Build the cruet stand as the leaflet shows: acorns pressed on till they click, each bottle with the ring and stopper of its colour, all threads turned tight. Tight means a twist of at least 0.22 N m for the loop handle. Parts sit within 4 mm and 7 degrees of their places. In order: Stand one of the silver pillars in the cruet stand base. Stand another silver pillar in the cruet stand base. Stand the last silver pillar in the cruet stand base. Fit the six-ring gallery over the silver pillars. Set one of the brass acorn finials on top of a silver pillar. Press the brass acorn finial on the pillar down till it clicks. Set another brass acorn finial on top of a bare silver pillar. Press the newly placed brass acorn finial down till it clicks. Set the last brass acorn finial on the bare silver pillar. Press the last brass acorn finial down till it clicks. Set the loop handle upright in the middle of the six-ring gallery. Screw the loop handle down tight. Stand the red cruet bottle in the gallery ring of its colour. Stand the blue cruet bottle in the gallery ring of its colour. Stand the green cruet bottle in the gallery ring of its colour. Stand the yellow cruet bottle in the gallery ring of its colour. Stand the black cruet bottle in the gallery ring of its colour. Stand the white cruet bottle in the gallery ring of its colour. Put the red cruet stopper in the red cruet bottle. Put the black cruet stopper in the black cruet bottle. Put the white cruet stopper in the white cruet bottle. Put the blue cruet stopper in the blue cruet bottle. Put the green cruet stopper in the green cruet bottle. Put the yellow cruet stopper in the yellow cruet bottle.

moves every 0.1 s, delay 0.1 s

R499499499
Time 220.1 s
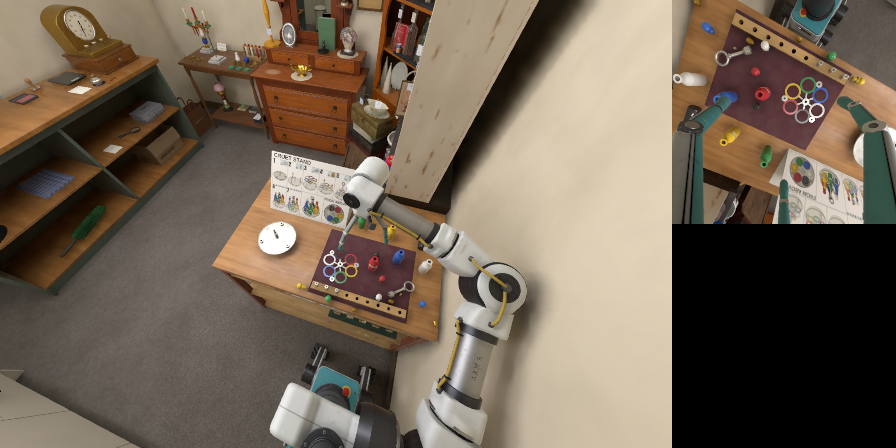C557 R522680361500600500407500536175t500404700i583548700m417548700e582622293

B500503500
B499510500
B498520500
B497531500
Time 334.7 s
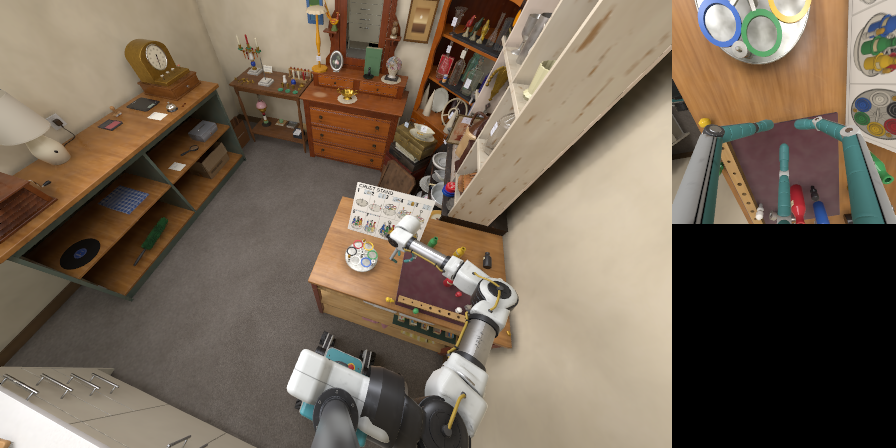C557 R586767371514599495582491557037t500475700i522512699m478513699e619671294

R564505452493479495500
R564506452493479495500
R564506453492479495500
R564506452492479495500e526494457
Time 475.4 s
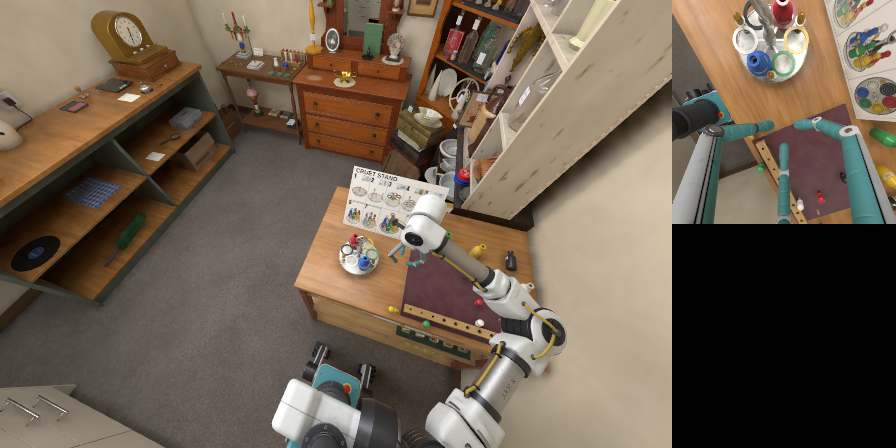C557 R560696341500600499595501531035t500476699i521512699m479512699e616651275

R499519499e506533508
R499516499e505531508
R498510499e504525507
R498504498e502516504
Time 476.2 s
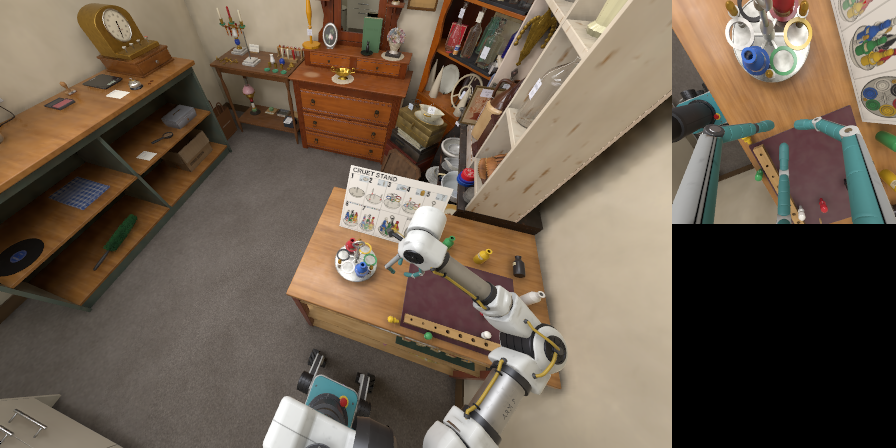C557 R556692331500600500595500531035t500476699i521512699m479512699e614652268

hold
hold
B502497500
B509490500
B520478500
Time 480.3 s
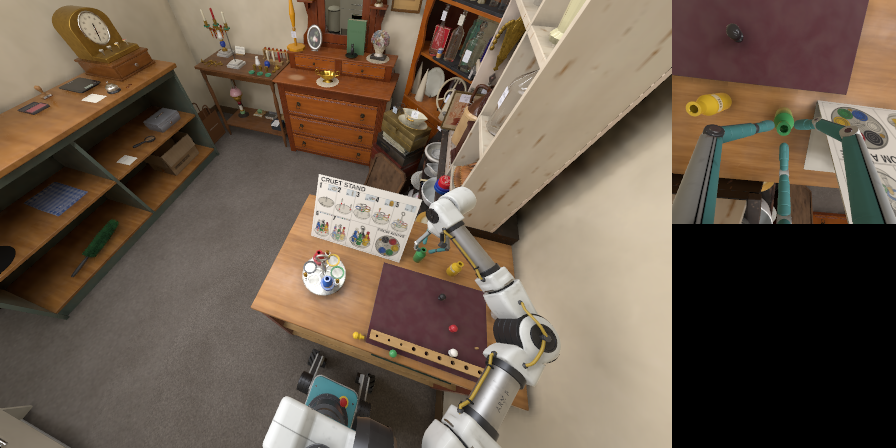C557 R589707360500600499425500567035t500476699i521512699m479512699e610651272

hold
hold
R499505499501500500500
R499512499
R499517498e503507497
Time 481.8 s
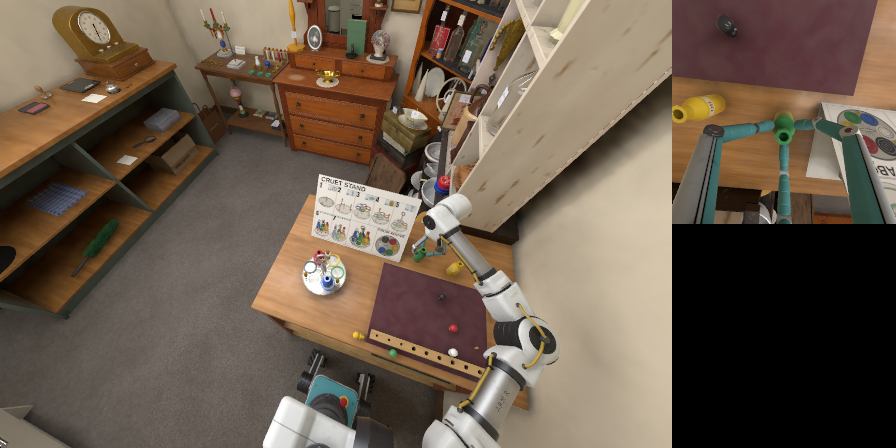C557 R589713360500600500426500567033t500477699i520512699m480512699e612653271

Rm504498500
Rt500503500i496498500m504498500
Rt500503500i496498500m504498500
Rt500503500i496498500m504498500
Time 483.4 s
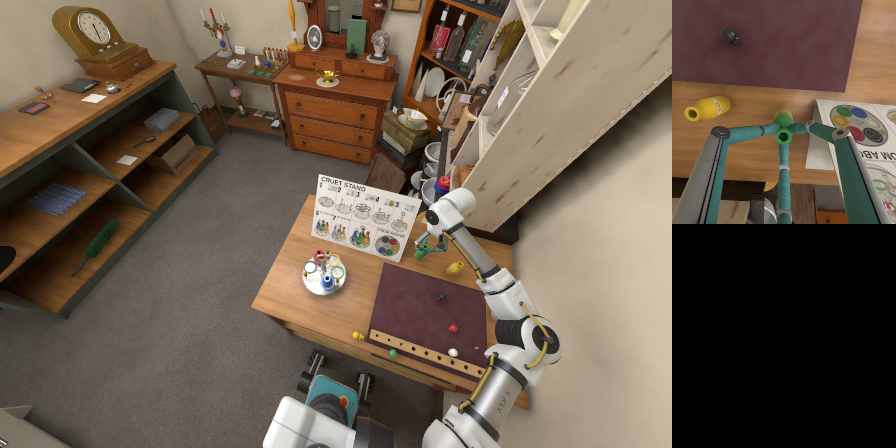C557 R588703359499600501431499572015t500485698i511507699m488507699e611648271

R460470490500517499500e492483506
R444479486500521500500e492477504
R434483483500524500500e489475506
R428484481499525500500e485477509
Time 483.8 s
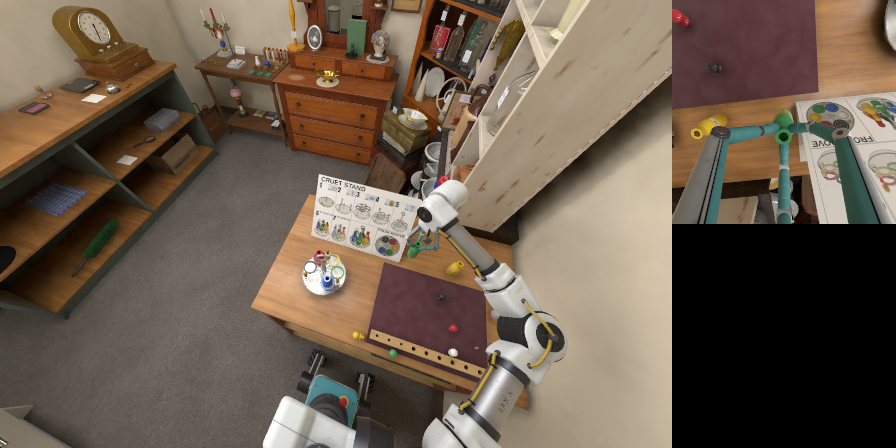C557 R572694355500600501449499586015t500485698i511507699m488507699e608641272

R428485481499524500500e483482511
R437487484499521501500
R448490487500516501500
R463492490500511501500
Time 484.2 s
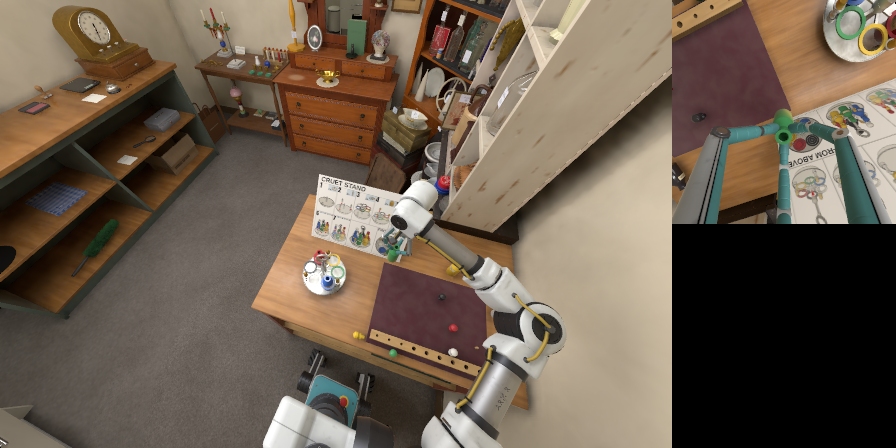C557 R551690350501600500472500596015t500485698i511507699m488507699e603635276

R475495493500506500500
R487496496500503500500
hold
Ri475487489
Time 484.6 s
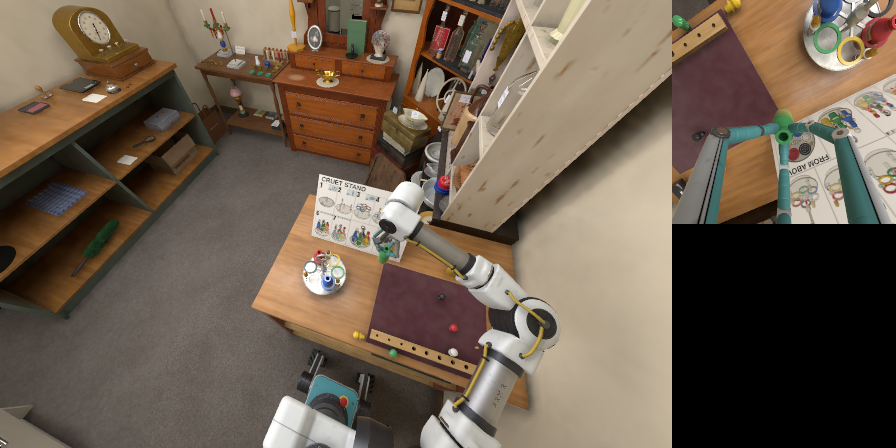C557 R545689349501600500477500597015t500485698i511507699m488507699e601634278

hold
hold
R488495497500503500500
R475491493500507500500
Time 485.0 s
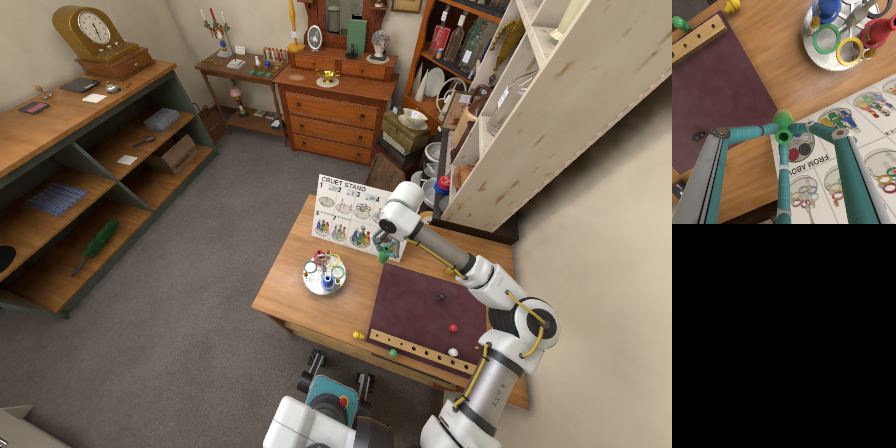C557 R544689348500600500479500598015t500485698i511507699m488507699e600634278

R455489488500514500500
R440490485500519500500
R429494482500523500500e469485517
R426497481500525501500e466484517
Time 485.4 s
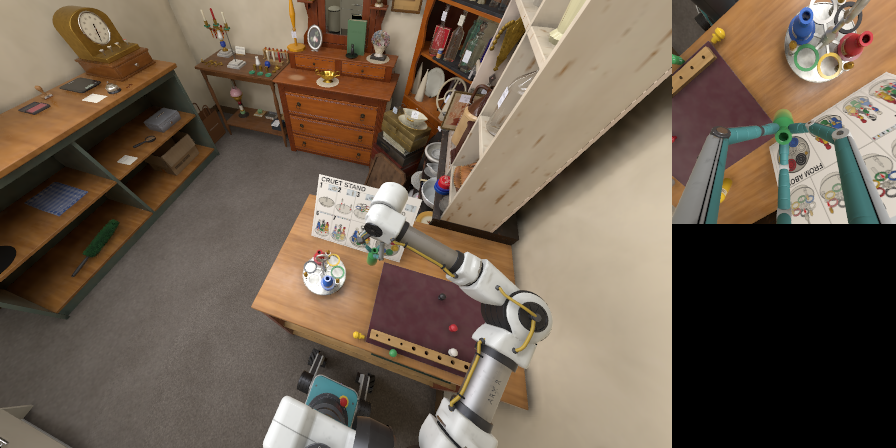C557 R528686344500600500497500600015t500485698i511507699m488507699e593630282

R428500481500525500500
R433502482500523501500
R446507486500517501500
R461511490500512501500
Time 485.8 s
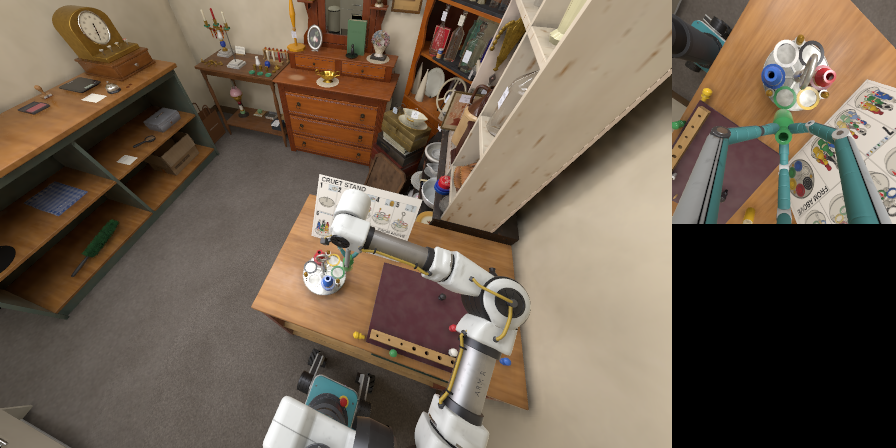C557 R506687338500600500523500597015t500485698i511507699m488507699e581626288

R479513494
R490513496
R497508498
hold
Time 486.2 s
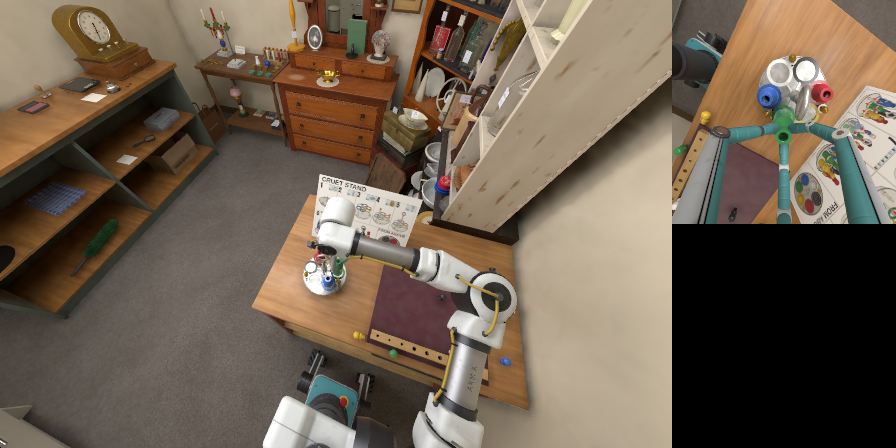C557 R501692337500600500528500596015t500485698i511507699m488507699e579627289

R499500500
hold
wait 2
R499502499501500498500
R499505499503500497500
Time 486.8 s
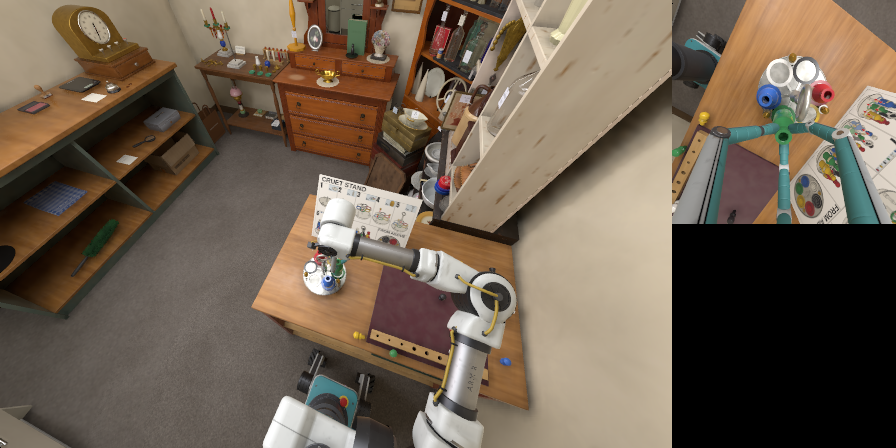C557 R501692337500600500528500596015t500485698i511507699m488507699e579627289

R499510499
R498513499502500498500
R499514499
R499512499
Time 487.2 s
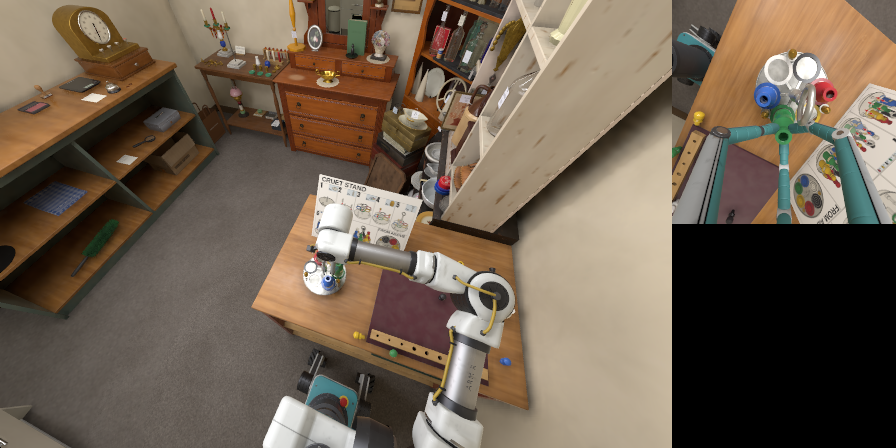C557 R501697337502600503528497596015t500485698i511507699m488507699e579629290

R498507499
hold
hold
hold
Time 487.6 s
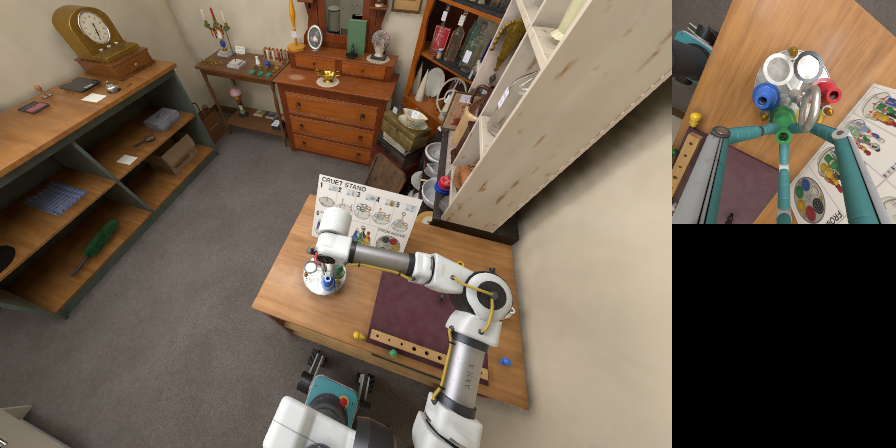C557 R501698337502600503528497596015t500485698i511507699m488507699e579630290

R499499499
hold
R499504499i476488489m527485487
R499511499
R499518500
R499519500e502509502
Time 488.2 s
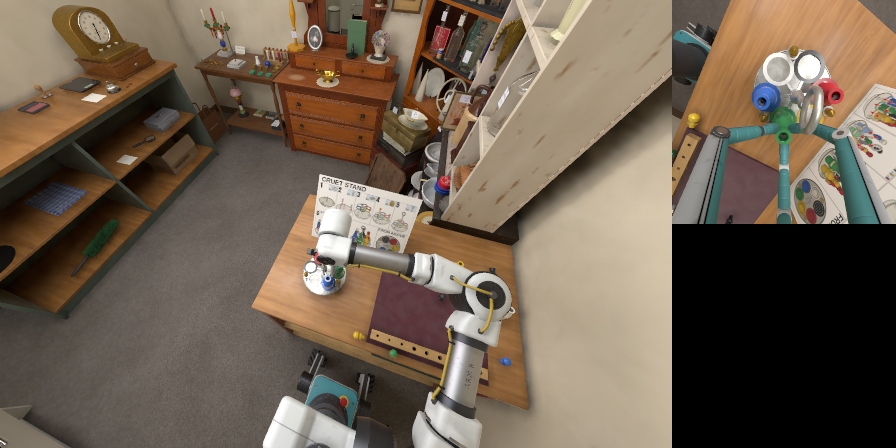C557 R501702337502600503528497596015t500486698i511507699m488507699e579631290

R499515499e500506502
R499508499
hold
hold
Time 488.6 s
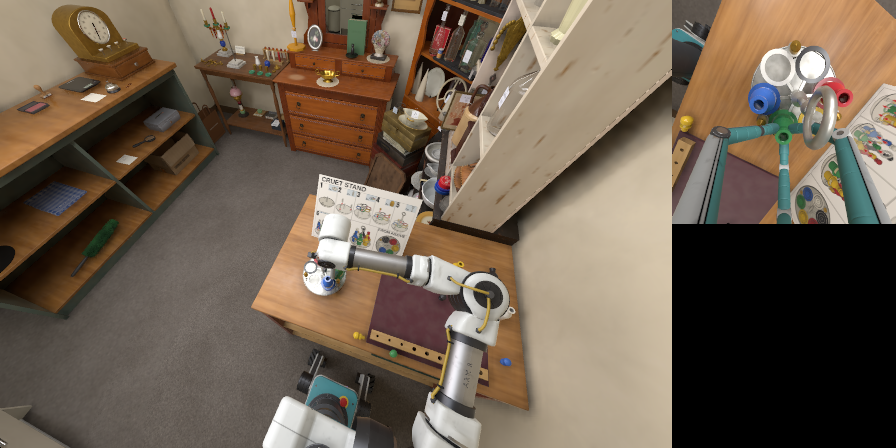C557 R501705337502600503528497596015t500486698i511507699m488507699e579632291

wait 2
R498500499t500513495i481490492m520488491
Rt500504499i494497498m507496498
Rt500499500i501500500m499500500
Rt500499500i501501500m499501500
Rt500498500i501501500m499501500
Rt500498500i502501500m499501500
Rt500494500i506503500m494503500
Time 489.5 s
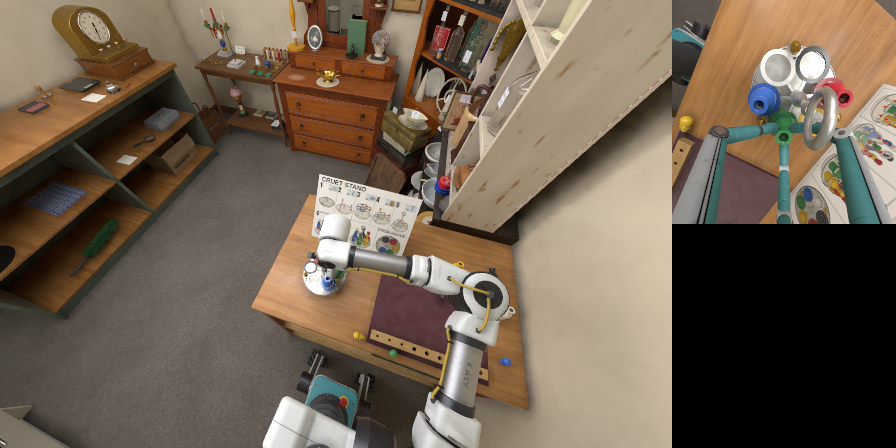C557 R501705337502600503528497596020t500483698i513509699m485509700e579632291

Rt500494501i507503501m494503500
Ri505502500
hold
R499497500
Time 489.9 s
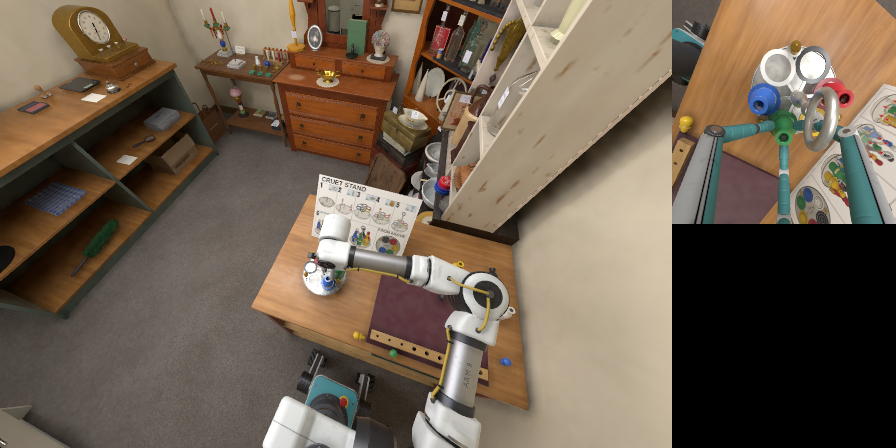C557 R501706337502600503528497596034t500477699i520512699m479512700e579633291

R500487500i501500500
R502477500
R515472500500496500500
R532475501499491500500
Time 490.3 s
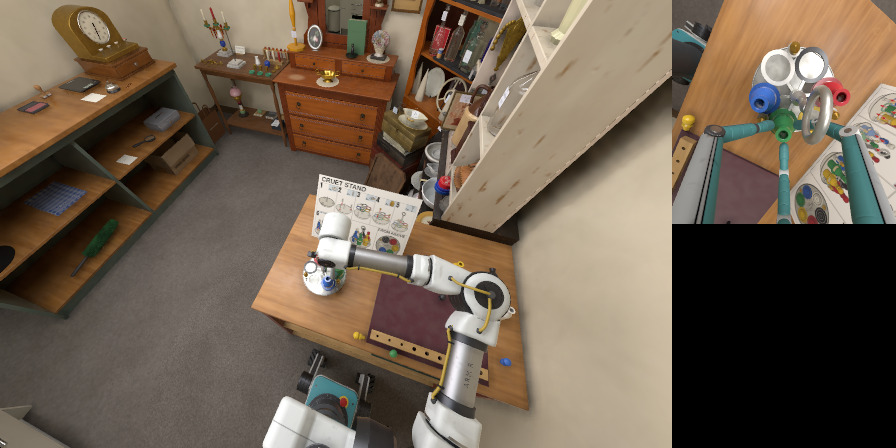C557 R501701337502600503528497596034t500477699i520512699m479512700e580630290

R553483503499485500500
R568491504499480500500e547507474
R577497503499477499500
R580498503499475499500
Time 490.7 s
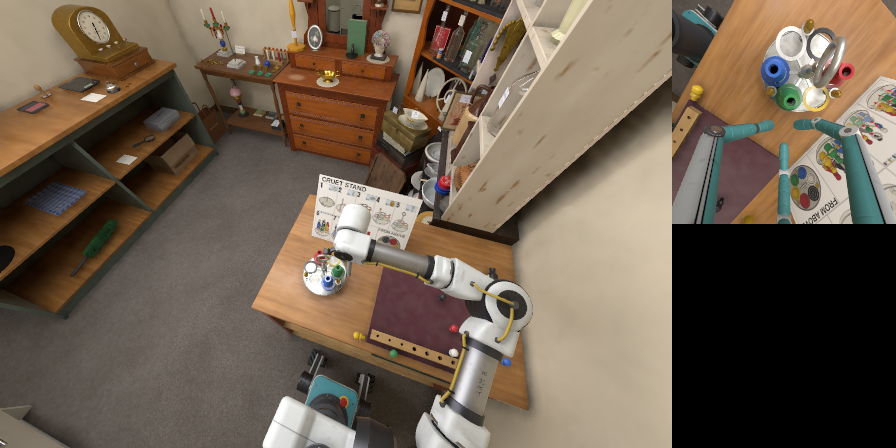C557 R519696338502600502511498599034t500477699i520512699m479512700e595631282

R580499503499473499500
R579499504499472499500
R579499504499471499500e537515468
R579499504499471499500e533512468
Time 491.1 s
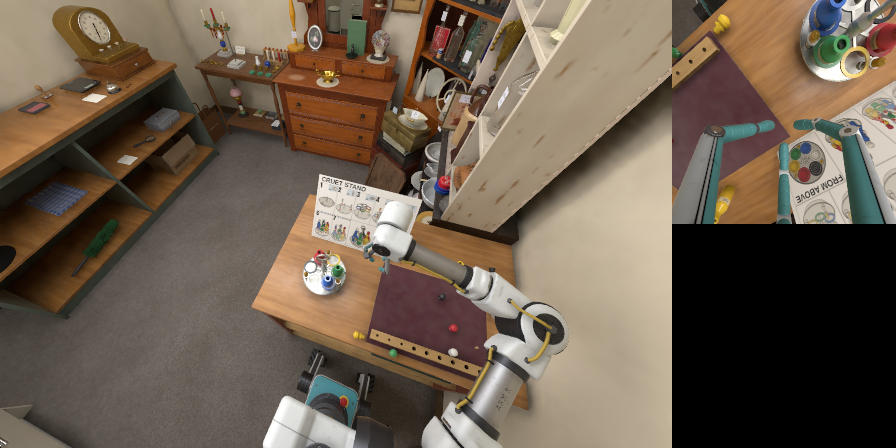C557 R546696340501600502480498598034t500477699i520512699m479512700e609637271

R580499504499471500500e530511468
R580499504499471500500
R580500504499471499500
R579501504500471499500
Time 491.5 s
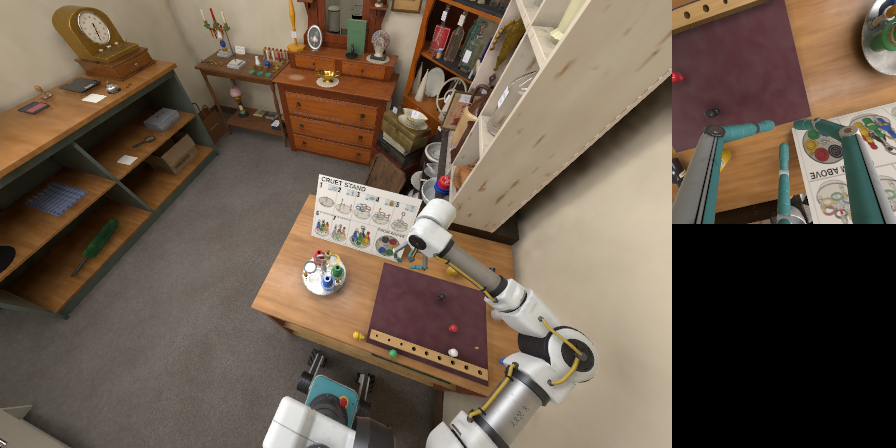C557 R572696341500600501449499586034t500477699i520512699m479512700e618640261

R579503504500472499500e515511481
R579504504500473500500e513509481
R579506504500474500500e509508488
R575510504500476499500e507509490
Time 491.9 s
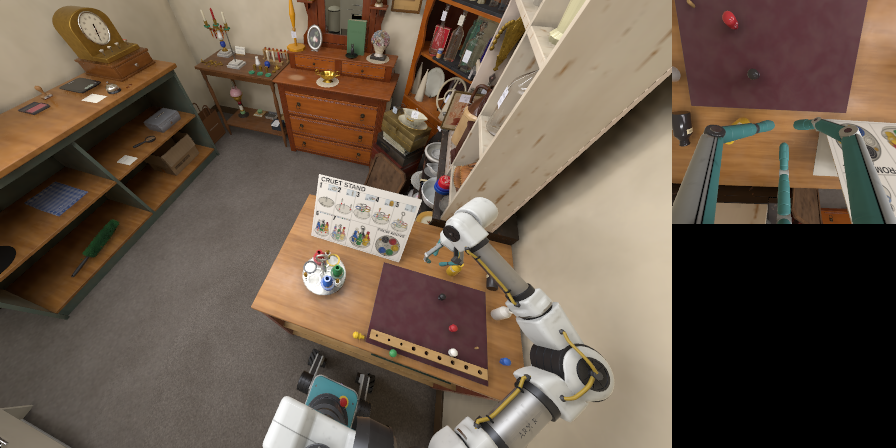C557 R599697343499600501425499566034t500477699i520512699m479512700e622644255

R564516503500481499500
R548520502500485499500
R528520501500491499500
R513517500
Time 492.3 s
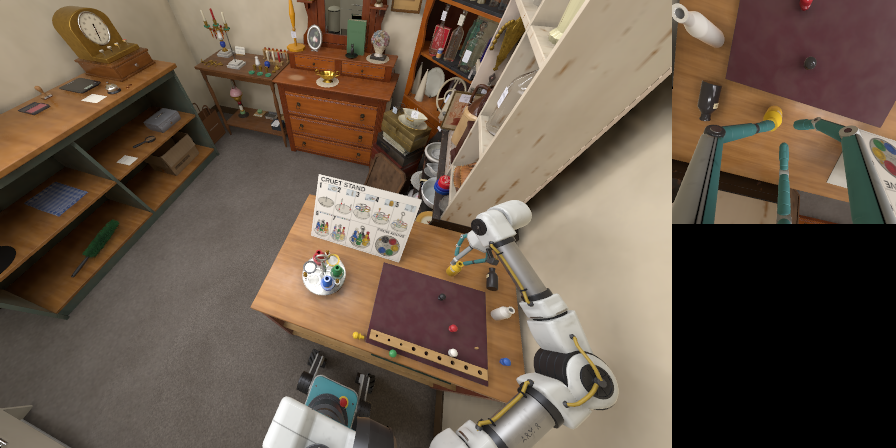C557 R620703344499600500412499548034t500477699i520512699m479512700e623647253

R503511499
hold
hold
hold
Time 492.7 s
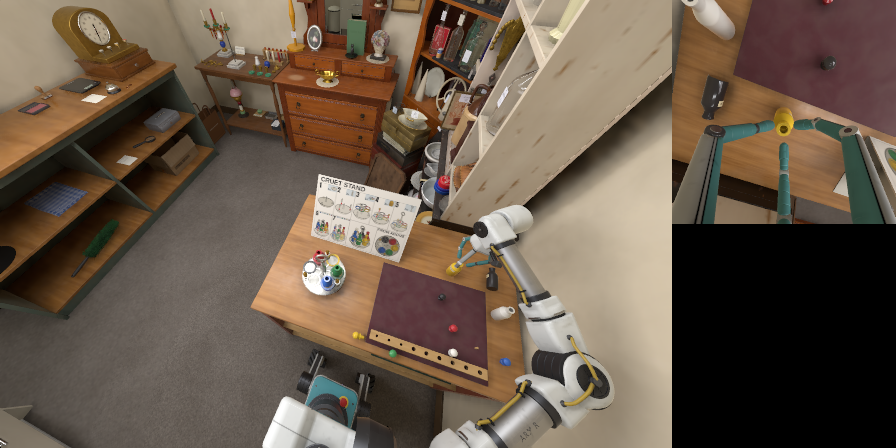C557 R622707344500600500411500546034t500477699i520512699m479512700e624648252

R498506499500499500500
R498512499
R499517499500499499500
R499515499
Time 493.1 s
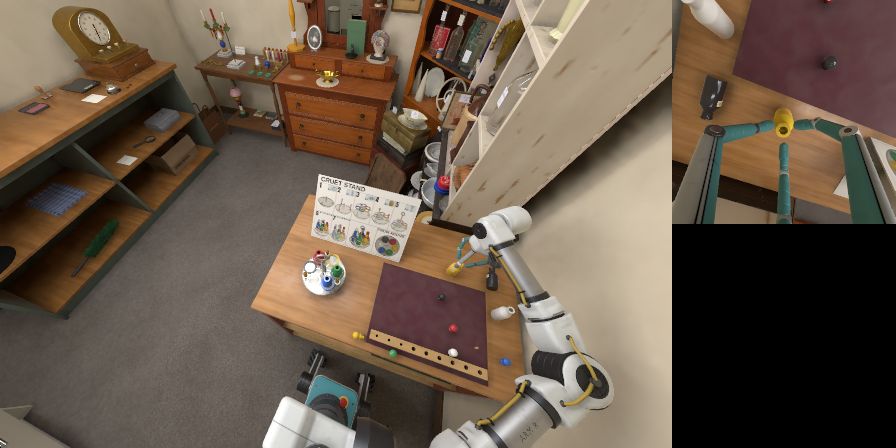C557 R622710344500600500411500545034t500477699i520512699m479512700e624650252

R499509499
hold
hold
hold
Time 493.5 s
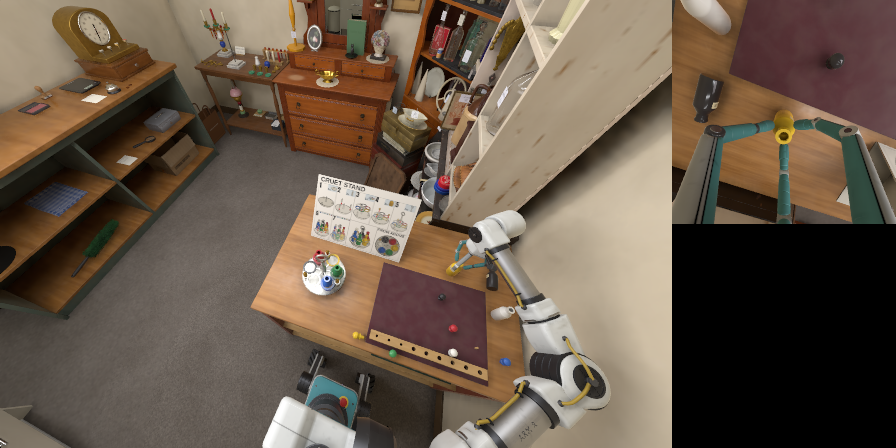C557 R622713344500600500411500545034t500477699i520512699m479512700e624651252

hold
Rt500504500i496498500m505497500
hold
Rt500504500m505497500
Rt500504500i496498500m505497500
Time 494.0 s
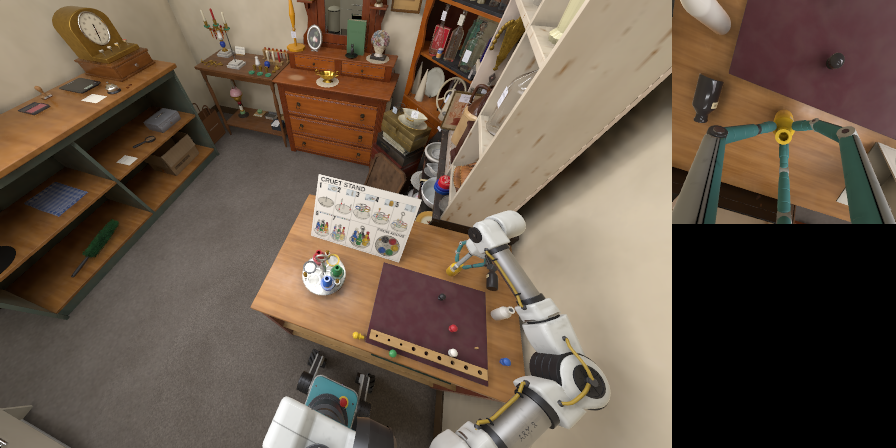C557 R622713344500600500411500545025t500481699i517510699m484509700e624651252

Rt500504500m505497500
Rt500504500i496498500m505497500
Rt500499500i497498500m500500499
Rt500501500i499500500m503498499
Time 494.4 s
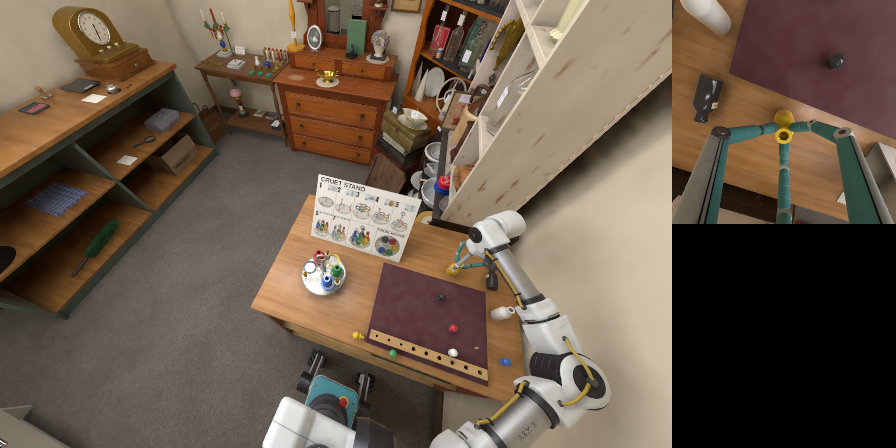C557 R622713344500600500411500545019t500483700i514508699m487508700e624651252

Rt500509497i491495496m512493495
Rt500516495i484491493m520489492
R497493499500501500500i483490493m519489492
R494481500500504500500t500514495m518488492
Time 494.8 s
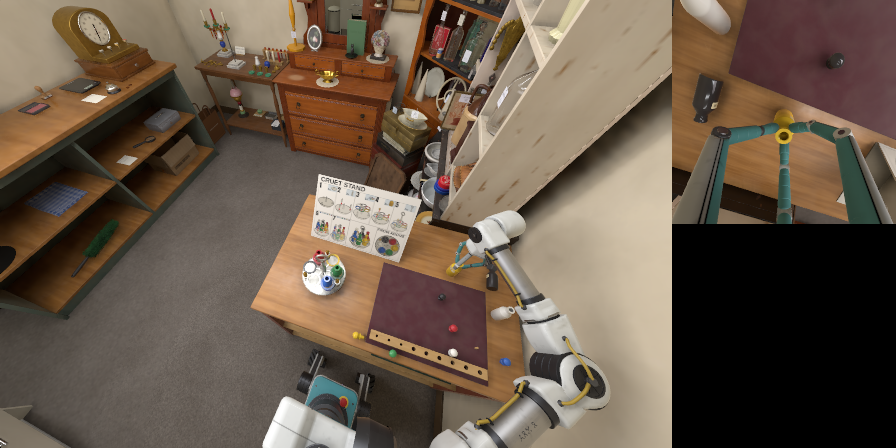C557 R622713344500600500411500545016t500485699i513507699m489508699e624651252

R481471503500511500500e494487508
R463466506501520500500e492484511
R443468509500530500500t500514495i482490493m519487492e487482518
R427473512500539500500t500516494i479488491m522485490
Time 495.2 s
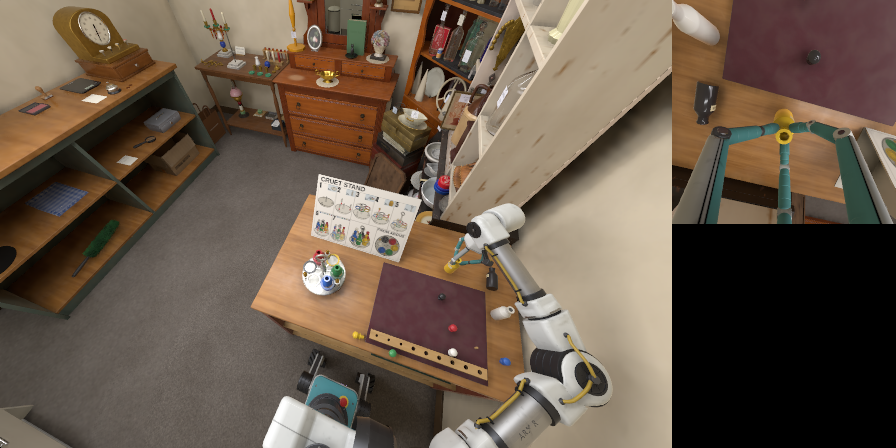C557 R609703347500600501424500565016t500486699i512508699m488508699e622647255

R418477514500546500500t500518493i477486489m524483488
R413482514500550500500t500519493i476486489m526483488
R413484514500552500500e472486533
R413486514500553501500e468485535
